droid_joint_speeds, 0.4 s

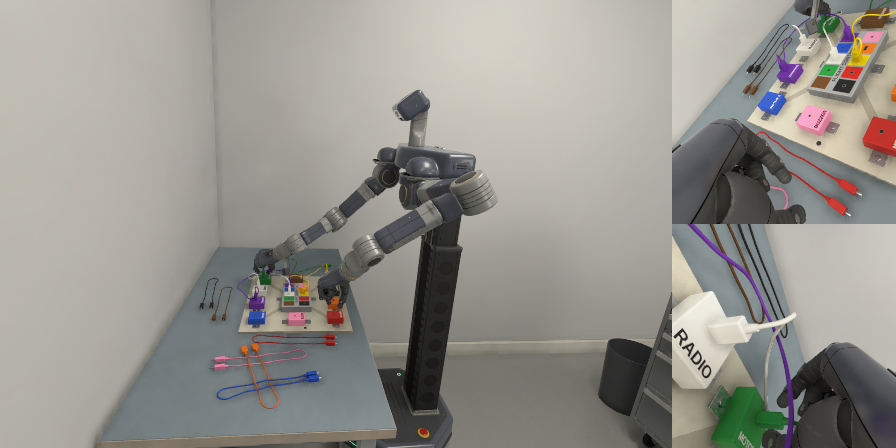R joints -2 47 -66 54 -13 -82 48, 605 -88 863, 8 -60 -79, 100 2 9, 12, tips 15 28 125, 15 66 125, 6 43 74, -10 40 66, -22 40 58. L joints 94 100 -123 101 141 -36 -63, 361 371 964, -8 -12 -99, -82 58 0, 11, tips 15 -28 125, 15 -65 125, 6 -44 74, -10 -40 66, -21 -39 59. Torso joints 652. Base. Camera 499 1340 1485, -13 -95 -27, -99 12 5

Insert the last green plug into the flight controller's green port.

[0.04, 0.06, 0.06, 0.40, 0.04, -0.31, -0.20, 0.88, 0.000, 0.000, 0.000, 0.000, 0.000, 0.000, 0.000, 0.000, 0.000, 0.000, 0.000, 0.000, 0.000, -0.003, 0.002, 0.00, 0.00, 0.00, 0.01, 0.00, 0.00, 0.00, 0.88, 0.000, 0.000, 0.000, 0.000, 0.000, 0.000, 0.000, 0.000, 0.000, 0.000, 0.000, 0.000, 0.000, 0.000, 0.000, 0.000, 0.000, 0.000, 0.000]
